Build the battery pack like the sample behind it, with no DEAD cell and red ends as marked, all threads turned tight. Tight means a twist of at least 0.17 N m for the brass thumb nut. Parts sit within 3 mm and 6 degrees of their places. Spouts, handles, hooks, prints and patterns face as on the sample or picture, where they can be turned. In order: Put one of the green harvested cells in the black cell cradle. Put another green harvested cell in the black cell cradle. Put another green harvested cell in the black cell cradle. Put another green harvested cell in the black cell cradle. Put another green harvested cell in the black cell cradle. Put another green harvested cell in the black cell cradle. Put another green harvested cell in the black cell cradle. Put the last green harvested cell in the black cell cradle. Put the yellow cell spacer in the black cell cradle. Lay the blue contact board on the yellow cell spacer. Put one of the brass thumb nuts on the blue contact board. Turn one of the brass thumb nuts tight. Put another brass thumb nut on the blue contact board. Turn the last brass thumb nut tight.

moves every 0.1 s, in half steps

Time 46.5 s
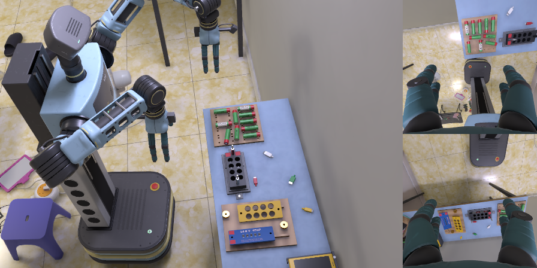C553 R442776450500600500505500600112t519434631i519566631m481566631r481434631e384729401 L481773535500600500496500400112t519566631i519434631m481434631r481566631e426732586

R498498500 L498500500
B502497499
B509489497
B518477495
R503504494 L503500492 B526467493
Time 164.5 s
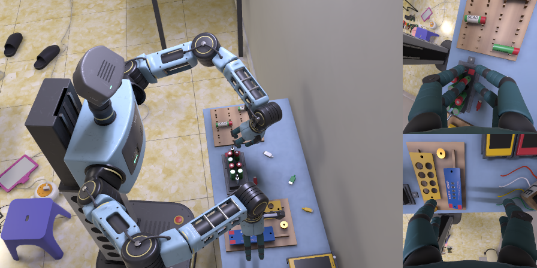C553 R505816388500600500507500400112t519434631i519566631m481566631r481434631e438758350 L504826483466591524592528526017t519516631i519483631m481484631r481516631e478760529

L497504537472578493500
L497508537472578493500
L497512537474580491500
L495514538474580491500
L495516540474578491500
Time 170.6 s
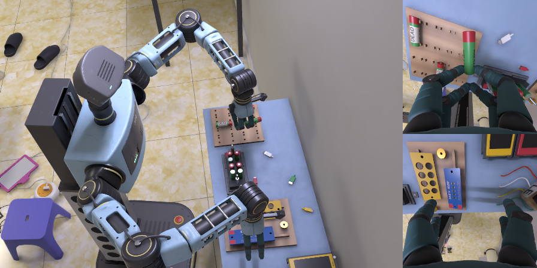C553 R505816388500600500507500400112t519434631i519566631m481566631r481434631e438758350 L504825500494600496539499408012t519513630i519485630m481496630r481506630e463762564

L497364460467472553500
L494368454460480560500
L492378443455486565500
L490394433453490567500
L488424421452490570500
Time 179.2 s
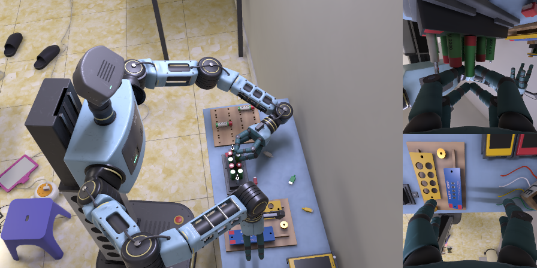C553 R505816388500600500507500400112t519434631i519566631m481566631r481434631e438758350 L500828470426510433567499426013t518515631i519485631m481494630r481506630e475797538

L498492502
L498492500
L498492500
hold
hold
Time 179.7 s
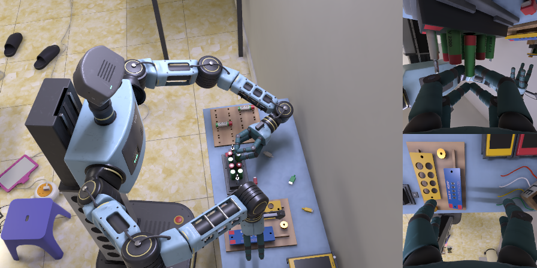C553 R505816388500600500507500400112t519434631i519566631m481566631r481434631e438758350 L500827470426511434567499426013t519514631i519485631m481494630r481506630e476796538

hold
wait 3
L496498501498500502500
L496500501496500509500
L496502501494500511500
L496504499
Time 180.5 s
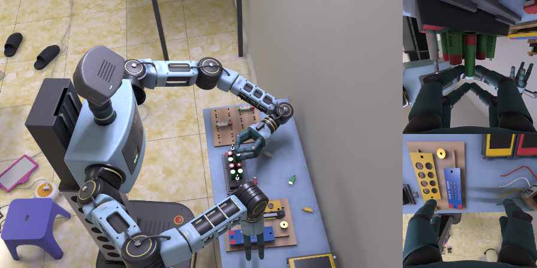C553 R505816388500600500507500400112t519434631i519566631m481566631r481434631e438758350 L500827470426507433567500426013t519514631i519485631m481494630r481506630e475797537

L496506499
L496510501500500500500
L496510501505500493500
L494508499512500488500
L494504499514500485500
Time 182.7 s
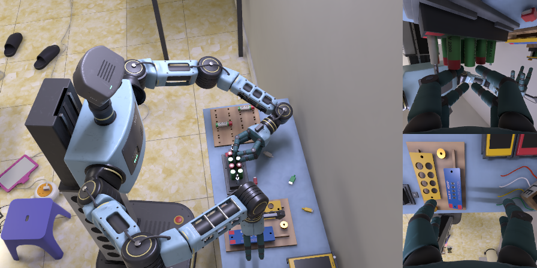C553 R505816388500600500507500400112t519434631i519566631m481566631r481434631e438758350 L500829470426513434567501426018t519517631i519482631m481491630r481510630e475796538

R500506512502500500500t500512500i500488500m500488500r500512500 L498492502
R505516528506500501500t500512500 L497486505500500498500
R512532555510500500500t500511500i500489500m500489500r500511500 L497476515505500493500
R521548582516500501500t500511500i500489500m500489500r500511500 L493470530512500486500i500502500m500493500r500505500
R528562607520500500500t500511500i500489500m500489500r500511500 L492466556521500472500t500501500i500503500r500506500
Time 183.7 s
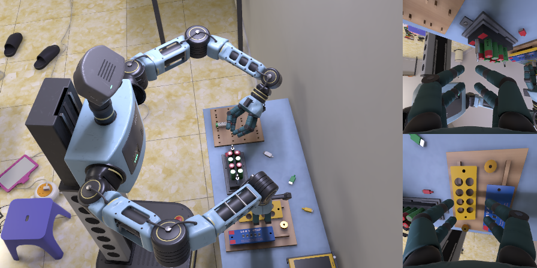C553 R514834418498598520507520402054t519464631i519534631m481534631r481466631e453766362 L497821493440560447566498425017t519517631i519483631m481483630r481516630e467779561

R510524541t500496500i500505500m500505500r500495500 L479476630557504433500r500501500
R504512520 L479478630557504433500
L479478628557504433500
L480480626557504433500
L481482617554504437500
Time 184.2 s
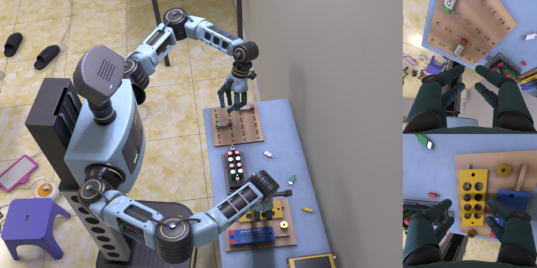C553 R515836422499597523507523403061t519461631i519538631m481538631r481462631e455768365 L494818518475594477563497422017t519517631i519483631m481483630r481517631e450771577

L483484607549504444500
L487486584539504456500
L488490559529502468500
L494492534
L495496517
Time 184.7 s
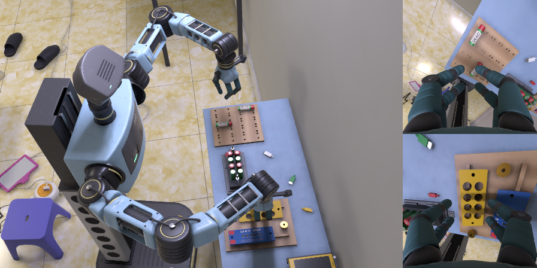C553 R515836422499597523507523403061t519461631i519538631m481538631r481461631e455768365 L493817532499600497561498421017t519517631i519483631m481483630r481517631e437772584

L497498507506500497500
hold
hold
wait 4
R497500496
hold
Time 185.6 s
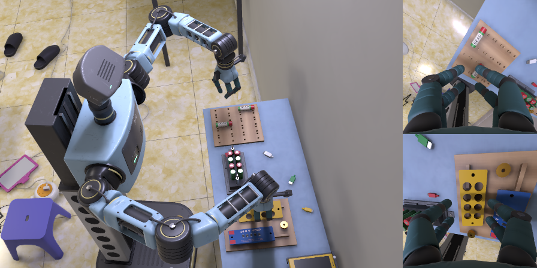C553 R515836422499597523507523403061t519461631i519539631m481538631r481461631e455768365 L493816533500600499561499421017t519517631i519483631m481483630r481517631e436772584

hold
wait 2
R498508500t500503500i500495500m500495500r500505500
R498518500t500514498i500479497m500479497r500521497
R498530500t500504500i500494500m500494500r500506500
R498538500t500517497i500476495m500476495r500524495
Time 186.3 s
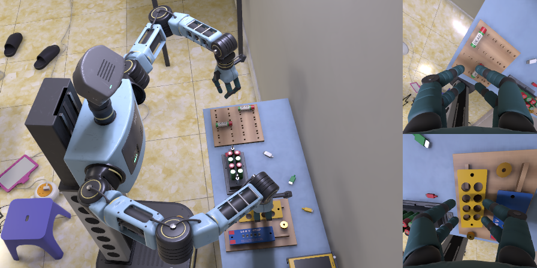C553 R515839422499597523507523403041t519470630i519527630m481527630r481473630e455769365 L493816533500600499561499421017t519517631i519483631m481483630r481517631e436772584

R498538500t500496501i500507501m500507501r500493501
R498536500
R498526500
R498518500
Rt500499500
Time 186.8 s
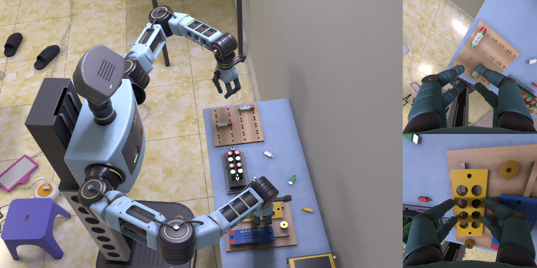C553 R515845422499597523507523403050t519466631i519533631m481533631r481467631e456772365 L493816533500600499561499421017t519517631i519483631m481483630r481517631e436772584

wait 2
Rr500499500
hold
Rr500499500
Rt500505500i500495500m500495500
hold
R498502500t500502500i500495500m500495500
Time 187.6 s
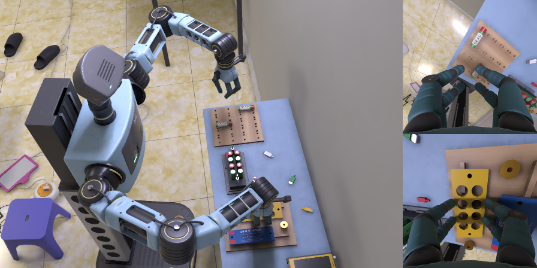C553 R515846422499597523507523403047t519468631i519531631m481531631r481466631e456772365 L493816533500600499561499421017t519517631i519483631m481483630r481517631e436772584

Rt500505499i500493499m500493499r500509499
Rt500507498i500489498m500489498r500513498
R496504501i500491498m500491498r500511498
R496504499t500507499i500491498m500491498r500511498
R496498501500498500500t500506499i500491498m500491498r500510498
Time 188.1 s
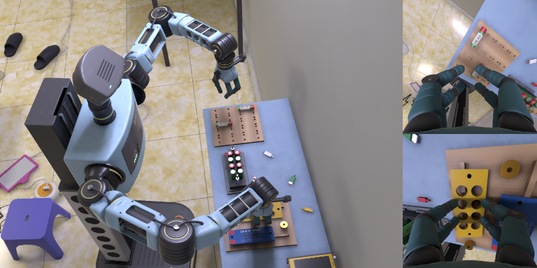C553 R515846422499597523507523403038t519472630i519527631m481526630r481472630e456772365 L493816533500600499561499421017t519517631i519483631m481483630r481517631e436772584

R496488501500494500500t500507499i500489498m500490498r500511498
R495472507498486498500t500508499i500488497m500488497r500512498
R492456514497474496500i500486496m500487496r500514497
R487444527495458495500t500509498i500485496m500485496r500515497
R481436540495444493500t500510498i500484496m500484496r500516496
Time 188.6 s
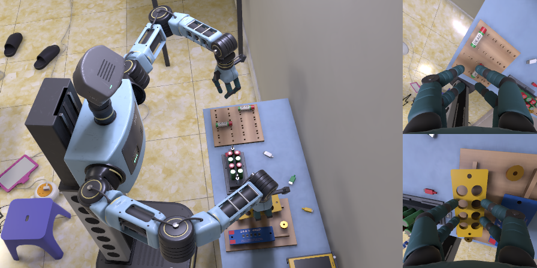C553 R514840424498598522519522404038t519473631i519527631m481526631r481472631e456770366 L493816533500600499561499421017t519517631i519483631m481483630r481517631e436772584

R475436553492432491500t500511497i500482495m500483495r500518495
R471438564492426491500t500512497i500481495m500481495r500519495
R467444573492422491500
R463450578492420491500
R462454580492420489500e521472557
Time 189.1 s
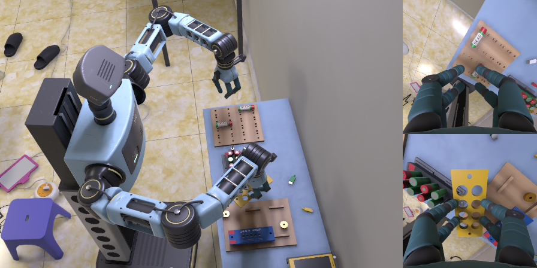C553 R508828438494599514567514427038t519473631i519527631m481526631r481473631e459765373 L493816533500600499561499421017t519517631i519483631m481483630r481517631e436772584

R460458582490418490500
R459464585492418489500
R459468587492418491500
R459480585492420491500
R460490582492422491500
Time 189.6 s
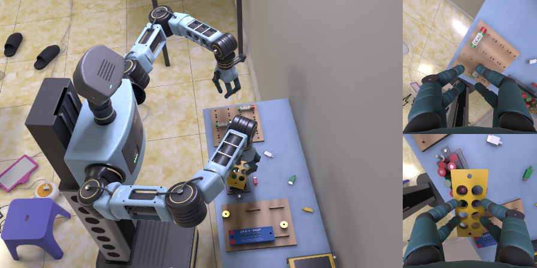C553 R501822455496600505596505472038t519473631i519527631m481526631r481473631e463761385 L493816533500600499561499421017t519517631i519483631m481483630r481517631e436772584

R465502574492430491500
R470510560494440491500
R477514543495454495500
R484516525497468496500
R490512512500482498500
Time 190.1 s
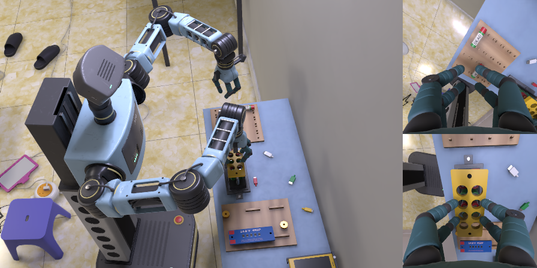C553 R496824465499600500600501507038t519473631i519527631m481526631r481473631e465761395 L493816533500600499561499421017t519517631i519483631m481483630r481517631e437772584

hold
hold
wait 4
R498500498
R500502500
R500504500
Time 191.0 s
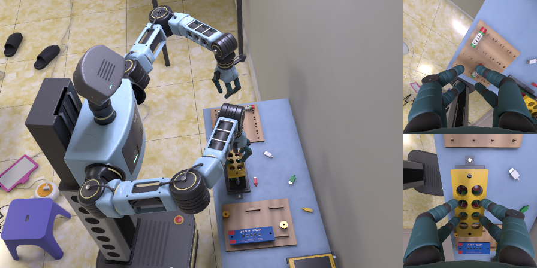C553 R496825465500600500600500509038t519473631i519527631m481526631r481473631e465762395 L493816533500600499561499421017t519517631i519483631m481483630r481517631e437772584

R500506502
R498508502
R498508500500500498500
R498510498
R498512498
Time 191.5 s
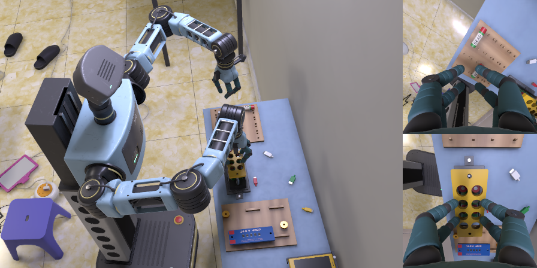C553 R496827466500600500600500509038t519473631i519527631m481526631r481473631e465762396 L493816533500600499561499421017t519517631i519483631m481483630r481517631e437772584

R498514498
R498516498
R498516498
R498516498
R498514498
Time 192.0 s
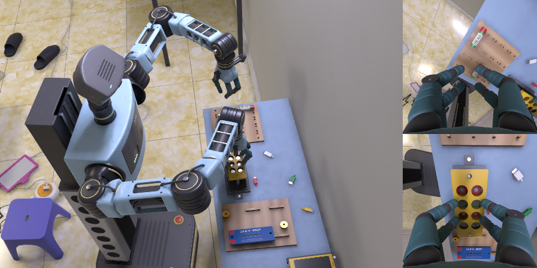C553 R496830466500600500600500509038t519473631i519527631m481526631r481473631e465764396 L493816533500600499561499421017t519517631i519483631m481483630r481517631e437772584

R498512498
R498498498
hold
hold
hold
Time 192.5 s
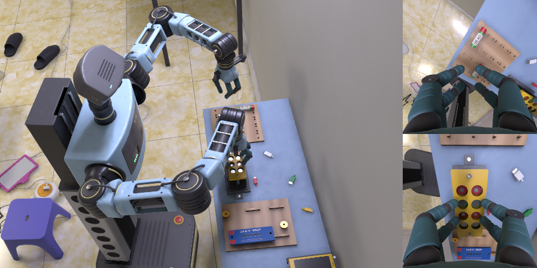C553 R496830466500600500600500509038t519473631i519527631m481526631r481473631e465764396 L493817533500600499561499421017t519517631i519483631m481483630r481517631e437772584

hold
hold
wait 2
R498502498
hold
R497506496
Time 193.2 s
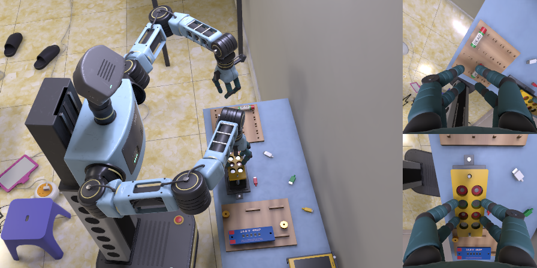C553 R496831466500600500600500509038t519473631i519527631m481526631r481473631e465764396 L493816533500600499561499421017t519517631i519483631m481483630r481517631e437772584

R497506496
R497508496
hold
R500500498
R498498498
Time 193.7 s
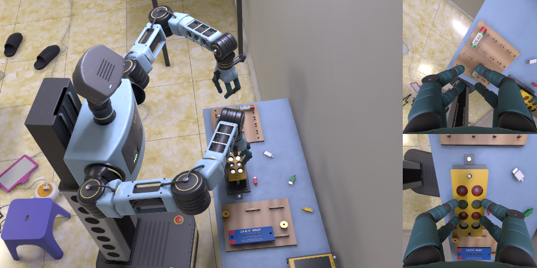C553 R496831466500600500600500509038t519473631i519527631m481527631r481473631e465764396 L493816533500600499561499421017t519517631i519483631m481483630r481517631e437772584

hold
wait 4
R498500498
R498504498
R498506498
R498508498
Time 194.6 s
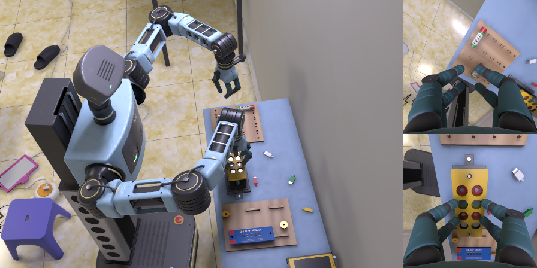C553 R496831466501600500600499509038t519473630i519527631m481527631r481473631e465764396 L493816533500600499561499421017t519517631i519483631m481483630r481517631e437772584

R498510498
R498500498
hold
hold
hold
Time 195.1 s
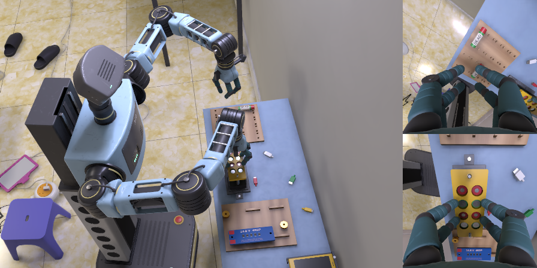C553 R496831466500600500600500509038t519473631i519527631m481527631r481473631e466764396 L493817533500600499561499421017t519517631i519483631m481483630r481517631e437772584

R498496498
hold
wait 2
R498502498
R498504498
R498506498
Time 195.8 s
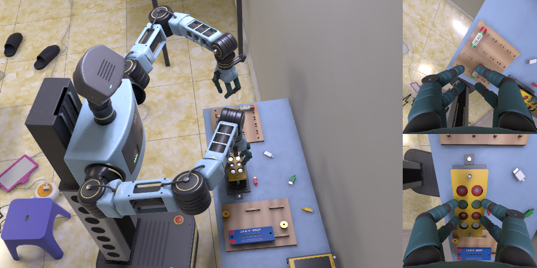C553 R496831466500600500600500509038t519473631i519527631m481527631r481473631e466764396 L493816533500600499561499421017t519517631i519483631m481483630r481517631e437772584

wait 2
Rt500511497i500482494m500482494r500518495
Rt500506499i500488497m500489497r500511497
Rt500498500i500500499m500500499r500500499
Rt500493500i500508500m500508500r500493500
Rt500492500i500509500m500509500r500492500
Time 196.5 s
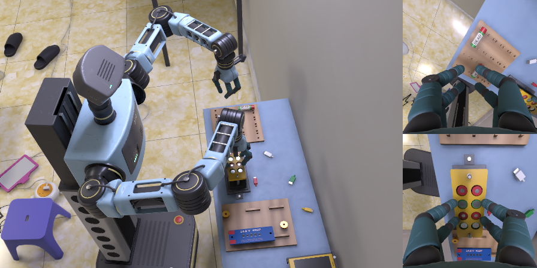C553 R496832466501600500600499509040t519471631i519527631m481527630r481472630e466765396 L493817533500600499561499421017t519517631i519483631m481483630r481517631e437772584

Rm500511501r500491501
Rr500492500
Rm500502500r500496500
Rr500500501
Rr500502500
Rm500499500
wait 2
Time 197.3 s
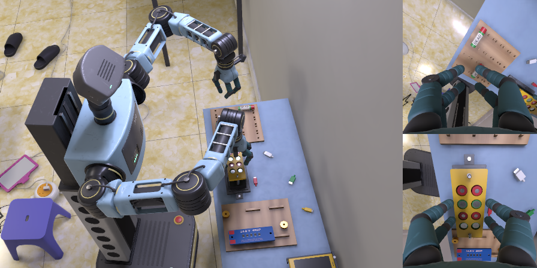C553 R496832466500600500600500509054t519465631i519535631m481535631r481465631e466765396 L493816533500600499561499421017t519517631i519483631m481483630r481517631e437772584

R499492492500506500500t500496500i500504500m500504500r500496500
R501484482498514498500m500504500
R503470463495530495500
R506462442495546493500
R511458415492562491500
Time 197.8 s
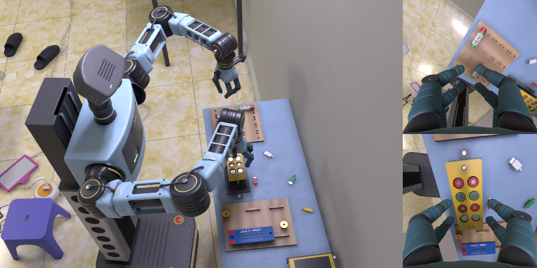C553 R497828461502600498600498496061t519461631i519539631m481539631r481461631e465762393 L493817533500600499561499421017t519517631i519483631m481483630r481517631e437772584

R513460394492572489500
R515466381490580490500
R516476373490582488500
R517486369488584488500
R519494369488584488500e466480437
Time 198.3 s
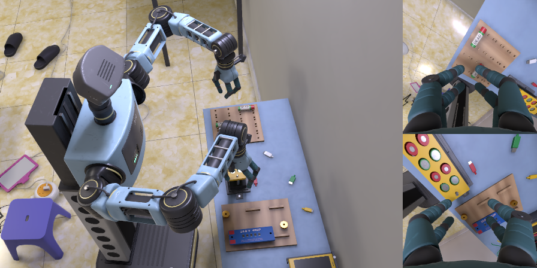C553 R500822439507599490585489448062t519461631i519539631m481539631r481461631e459757379 L493816533500600499561499421017t519517631i519483631m481483630r481517631e436772584

R519504369488584488500
R517516369488584488500
R516530375488584488500
R515544383488584488500
R514556400490578488500
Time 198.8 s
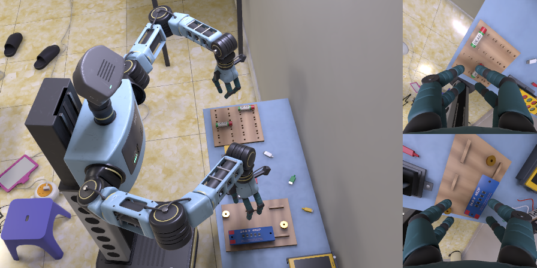C553 R504825417506598480548480415062t519461631i519539631m481539631r481461631e454756368 L493816533500600499561499421017t519517631i519483631m481483630r481517631e436773584

R512562421490568490500
R506558444492554491500
R502546465495538493500
R499528482497522496500
R499514492
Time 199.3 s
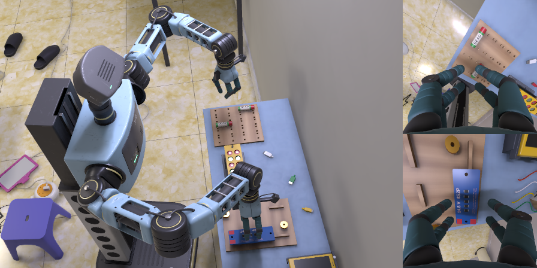C553 R506836404502596473508473404062t519461631i519539631m481539631r481461631e454760366 L493816533500600499561499421017t519517631i519483631m481483630r481517631e436773584

hold
hold
hold
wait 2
R498510498t500502500i500497500m500497500r500503500
R498520500t500507500i500490499m500490499r500510499
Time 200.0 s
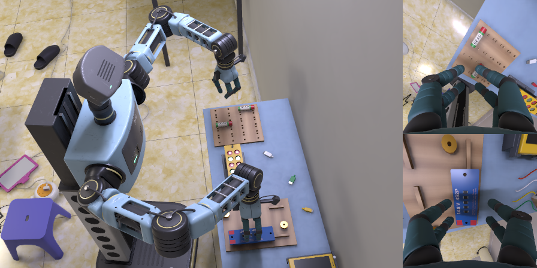C553 R506837403502596473507473404062t519461631i519539631m481539631r481461631e454761366 L493816533500600499561499421017t519517631i519483631m481483630r481517631e436773584

R498534500500502498500t500503500i500497500m500497500r500503500
R498542500t500508500i500489499m500489499r500511499
R498542498t500501500i500501500m500501500r500499500
R498536498e507512507
R498528498e508508509
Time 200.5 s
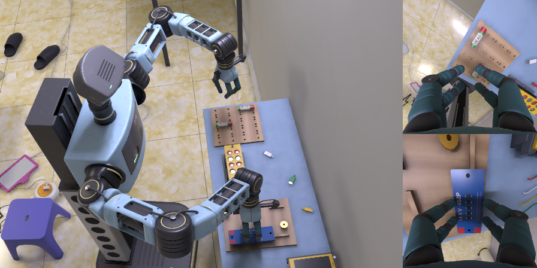C553 R506844403502596472506472404047t519468631i519531630m481531631r481469630e455764367 L493816533500600499561499421017t519517631i519483631m481483630r481517631e436773584

R498518498
hold
hold
Rr500500501
hold
hold
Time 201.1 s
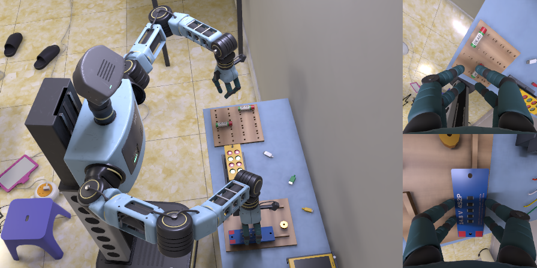C553 R506846403502596473506473404051t519467631i519534631m481534631r481466631e456764367 L493816533500600499561499421017t519517631i519483631m481483630r481517631e436772584

Rt500505500i500495500m500495500r500505500
Rr500505500
hold
Rt500504500i500495500m500495500r500499500
Rt500505500r500499500
Ri500496500m500495500
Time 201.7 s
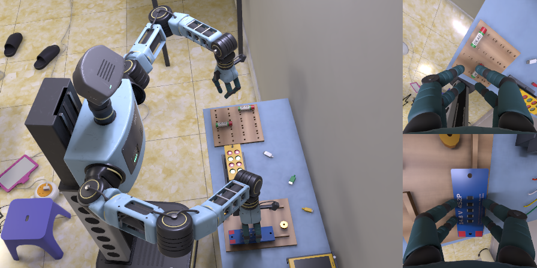C553 R506846403502596473506472404041t519472631i519529631m481530631r481468631e456764367 L493816533500600499561499421017t519517631i519483631m481483630r481517631e436772584

Rt500504500i500496500m500495500
Rt500504500i500496500
Rt500499500i500501500m500495500
Rt500502499i500496499m500496499r500504499
Rt500507498i500488497m500488497r500512498
Rt500513497i500481495m500481495r500520496
R498504498t500514496i500480494m500480494r500519495
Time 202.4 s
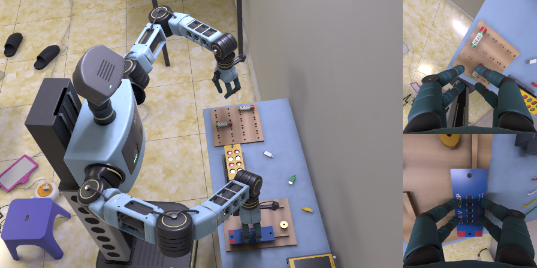C553 R506846403502596472506472404038t519473631i519527631m481527631r481473630e456764367 L493816533500600499561499421017t519517631i519483631m481483630r481517631e437772584

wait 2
R499506496
R499502496
R498494498500502500500
R498480502502508500500
R496460509504518497500
R494438523505532495500
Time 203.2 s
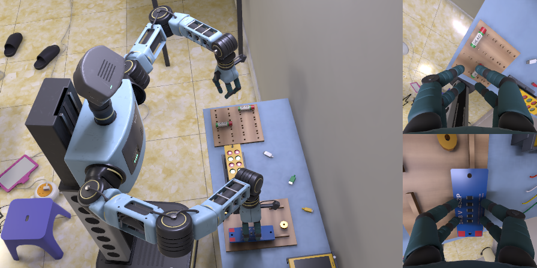C553 R506843404501596473501473404038t519473631i519527631m481527631r481473630e455763367 L493817533500600499561499421017t519517631i519483631m481483630r481517631e437772584

R491422542507548493500
R489414563509560492500
R486418582511570492500
R483426599513576492500
R479438609513578492500
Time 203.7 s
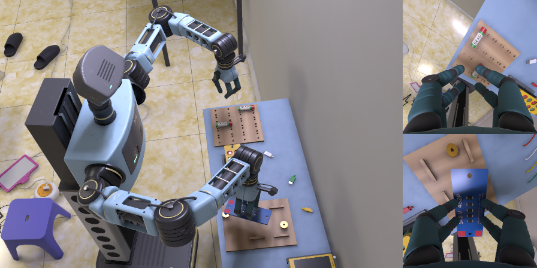C553 R504829416497598479464479409038t519473631i519527631m481527631r481473630e456758372 L493816533500600499561499421017t519517631i519483631m481483630r481517631e436772584

R479450618512578490500e519474562
R478460622512580490500
R476470626512580490500
R477478628514580489500
R476488626514580489500
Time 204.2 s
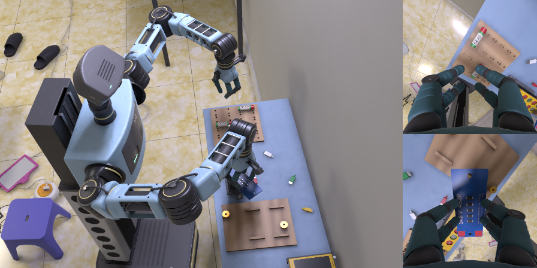C553 R500821443496599490418491443038t519473631i519527631m481527631r481473630e460753384 L493816533500600499561499421017t519517631i519483631m481483630r481517631e436772584

R476500624514578489500
R478512614513574492500
R479522599511566492500
R483526574509554492500
R489526549507538495500
